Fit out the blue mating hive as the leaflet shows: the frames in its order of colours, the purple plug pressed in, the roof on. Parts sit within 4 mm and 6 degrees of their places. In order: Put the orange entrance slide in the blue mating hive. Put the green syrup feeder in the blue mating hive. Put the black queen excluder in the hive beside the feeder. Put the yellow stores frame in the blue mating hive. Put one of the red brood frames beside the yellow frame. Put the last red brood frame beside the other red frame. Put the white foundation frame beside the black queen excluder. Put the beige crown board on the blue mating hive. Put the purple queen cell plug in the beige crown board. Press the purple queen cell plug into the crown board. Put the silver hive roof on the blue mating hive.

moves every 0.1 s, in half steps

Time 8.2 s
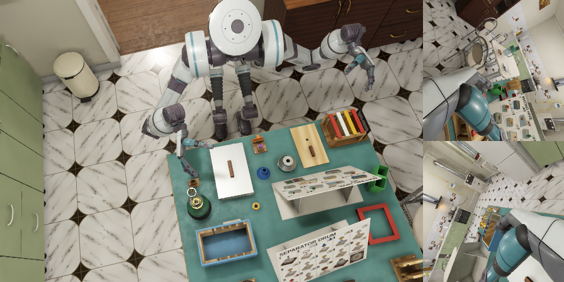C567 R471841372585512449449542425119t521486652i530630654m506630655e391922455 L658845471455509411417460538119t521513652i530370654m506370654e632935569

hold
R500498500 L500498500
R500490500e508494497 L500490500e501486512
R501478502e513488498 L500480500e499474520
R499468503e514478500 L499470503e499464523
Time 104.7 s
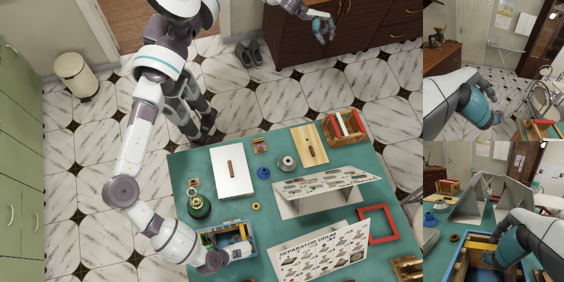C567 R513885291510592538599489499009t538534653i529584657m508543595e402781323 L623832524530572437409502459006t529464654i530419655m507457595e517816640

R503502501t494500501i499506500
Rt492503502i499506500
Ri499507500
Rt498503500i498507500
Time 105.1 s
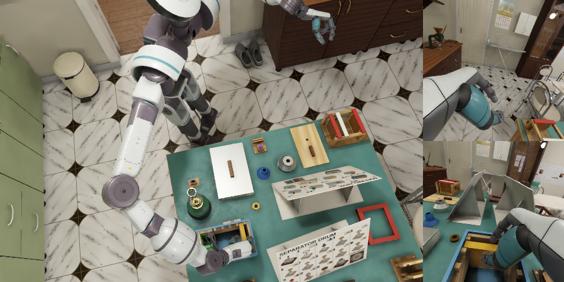C567 R513885291510592538599489499009t532535654i528585656m508543595e402781323 L623832524530572437409502459006t529464654i530419655m507457595e517816640

R502502499500500500500i498507500
Ri498507500
Ri499507499
Ri499507499
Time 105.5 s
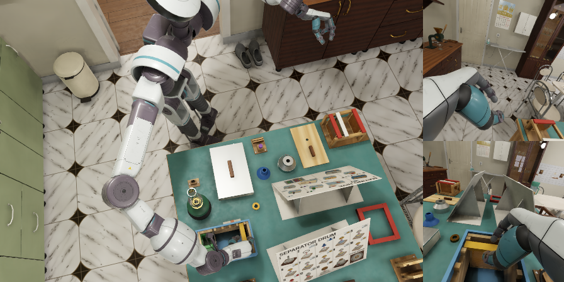C567 R513885291510592538599489499008t531537654i527587655m508543595e402781323 L623832524530572437409502459006t529464654i530419655m507457595e517816640

Ri498507499
R503496501
R503484501
R503466505i499506499
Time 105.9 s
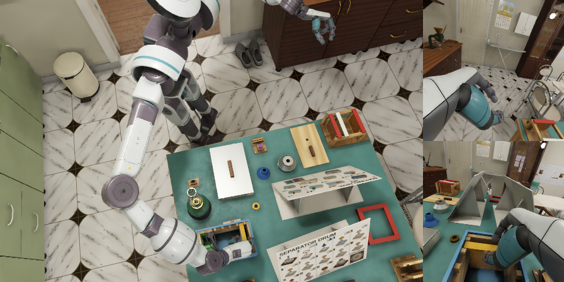C567 R513884291510592538599489499009t531537654i525590654m508543595e401781323 L623832524530572437409502459006t529464654i530419655m507457595e517816640

R504446509t499500500i499504499
R507438532t499499500i499502499
R514444563500498500500t499499500
R523458591500496500500t499499500
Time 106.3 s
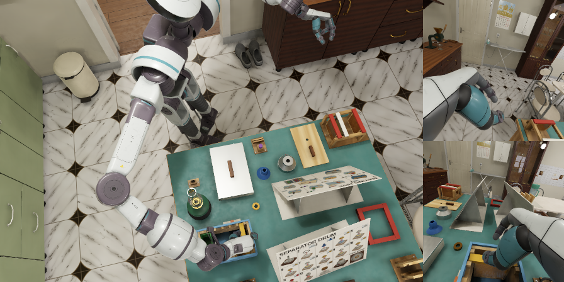C567 R514874296510592538599489499012t530536654i524595653m508543595e394779325 L623832523530572437409502459006t529464654i530419655m507457595e517816640

R534466603500496500500
R540474606501496502500
R546476604501496502500
R550478602500496500500
